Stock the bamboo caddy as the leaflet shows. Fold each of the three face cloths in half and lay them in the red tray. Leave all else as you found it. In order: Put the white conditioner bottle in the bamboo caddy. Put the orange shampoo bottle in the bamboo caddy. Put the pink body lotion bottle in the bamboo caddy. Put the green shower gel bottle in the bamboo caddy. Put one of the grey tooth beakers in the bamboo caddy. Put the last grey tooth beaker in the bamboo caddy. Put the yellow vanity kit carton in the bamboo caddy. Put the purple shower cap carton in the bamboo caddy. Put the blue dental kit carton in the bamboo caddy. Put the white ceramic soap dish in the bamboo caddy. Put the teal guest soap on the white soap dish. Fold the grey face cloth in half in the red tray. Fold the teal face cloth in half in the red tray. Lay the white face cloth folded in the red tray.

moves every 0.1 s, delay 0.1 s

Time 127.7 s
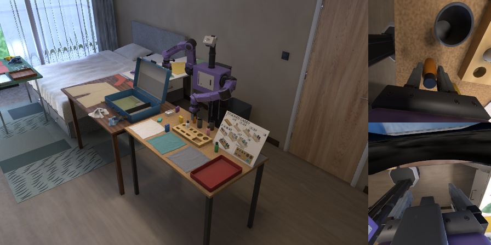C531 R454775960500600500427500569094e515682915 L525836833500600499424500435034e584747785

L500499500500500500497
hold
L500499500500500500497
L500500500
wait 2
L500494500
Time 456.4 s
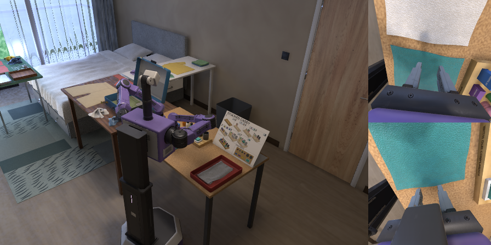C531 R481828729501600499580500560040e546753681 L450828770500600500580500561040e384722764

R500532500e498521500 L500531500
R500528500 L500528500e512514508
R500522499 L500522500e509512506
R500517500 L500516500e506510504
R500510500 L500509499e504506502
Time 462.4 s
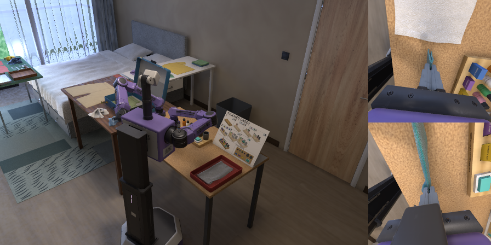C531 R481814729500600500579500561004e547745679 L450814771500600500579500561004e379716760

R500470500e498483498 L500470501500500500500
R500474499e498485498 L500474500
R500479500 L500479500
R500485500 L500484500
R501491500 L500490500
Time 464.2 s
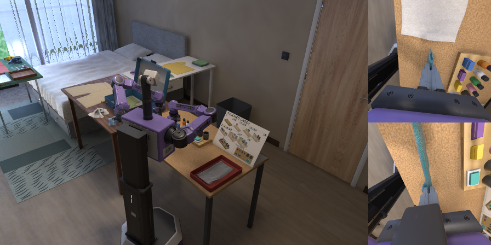C531 R481801729500600500579500561004e547737677 L450801771500600500579500561004e375712756

L500500500 B500500477
B500500469
L501500500 B500500461
R501500499 B500500453
L501500499 B500500446
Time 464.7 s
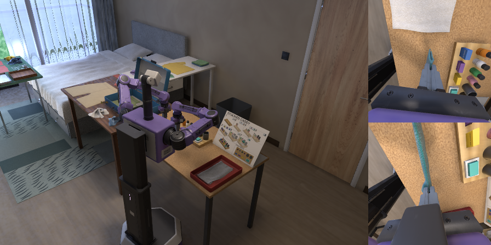C531 R490801724500600500585500552004e549737667 L463801769500600500585500552004e384712761

B500500440
B500500435
R501499499499501500500 B500500429
B500500425
B500500421
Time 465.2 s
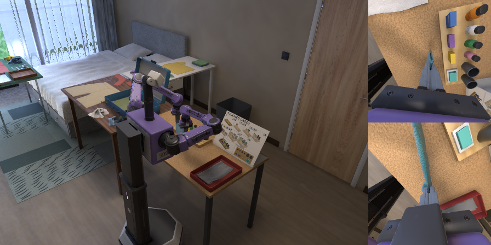C531 R506801709499600499595501530004e550737641 L490801758500600500595500531004e411712769

R500500499 L501499500500501500500 B500500418
B500500416
B500500415
B500500414
B500500415
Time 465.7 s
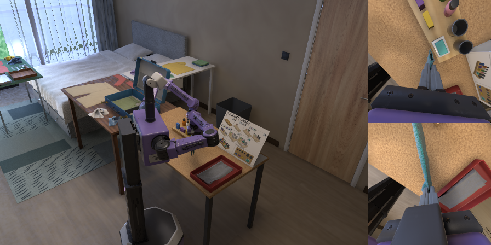C531 R521801685499600499600501500004e542737607 L521801737499600499600501501004e448712771

B500500416
L499500500 B500500419
B500500421
B500500426
B500500430
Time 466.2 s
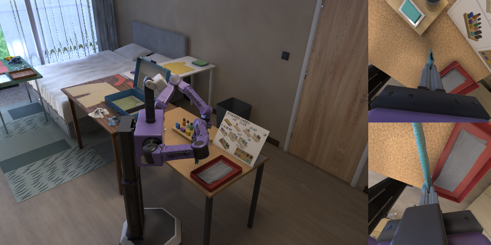C531 R527801658499600500596501470004e525737577 L543801707499600500596501471004e484712761

B500500436
B500500442
B500500449
B500500455
B500500463
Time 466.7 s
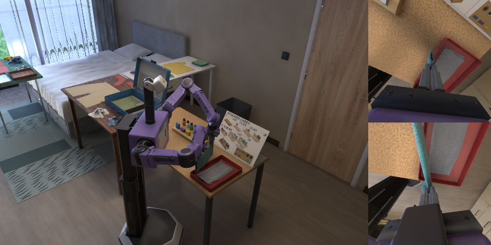C531 R527801637499600500587501451004e506737559 L553801682499600500587501451004e508712747

L500500501 B500500471
R500500501 B500500479
L500500502 B500500487
hold
hold
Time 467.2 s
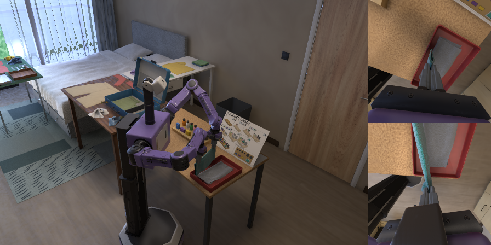C531 R526801630499600500582501443004e497737552 L555801673499600500583500444004e517712740

hold
hold
hold
R500500500500500500500
hold
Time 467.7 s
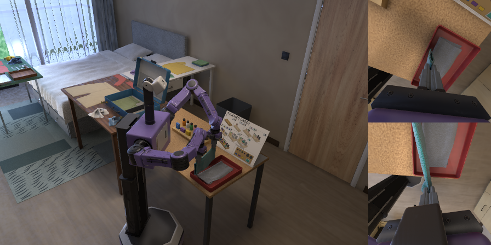C531 R526801630499600500582501443004e497737552 L555801673499600500583500444004e517712740

R500500500 L500500500
R502500499500501500500 L503500499500501500500
R505501498500502499500 L507501497500502500500
R509502497500503499500 L513502494500503499500
R513503495500504499500 L519503491500505499500
R517504494500506500500 L525504489500506499500
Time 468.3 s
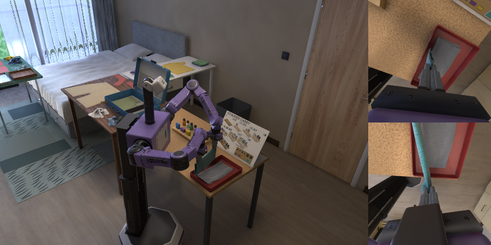C531 R527801630500600500582500443004e497737552 L557801672499600500582500443004e518712738

R520505493500507500500 L530505487500507500500
R522505493500508500500e503506503 L533505486500507500500
R524505493500508499500e503507503 L534505485500508500500
R524505493500508500500e503507503 L535505484500508499500
R524505493500507500500e503505504 L535506484500508499500
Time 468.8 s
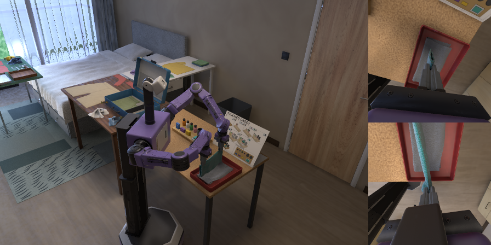C531 R535803627500600500576500435004e498738553 L569803667499600500577501436004e525714730

R524505493500507500500e504505506 L534505484500508499500
R524506493500508499500e504505506 L534505484500508499500
R522506494500508499500e504505506 L532505485500507499500
R520505495500507500500e503505505 L528505486500506500500
R516503495500505500500 L522504490500505500500
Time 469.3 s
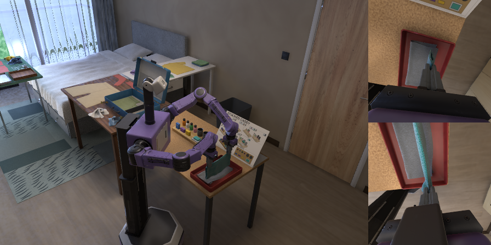C531 R545805625500600500569500428004e499741555 L582805660500600500569501428004e532720720

R512502496500504500500 L517502492499504499500
R507501498 L511501495499503499500
hold
R501500500
hold
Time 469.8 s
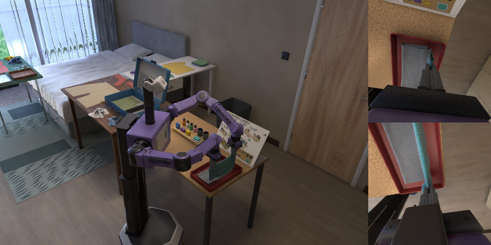C531 R550806623500600500566500425004e500742556 L589806657500600500566500425004e535723715

hold
hold
hold
hold
hold
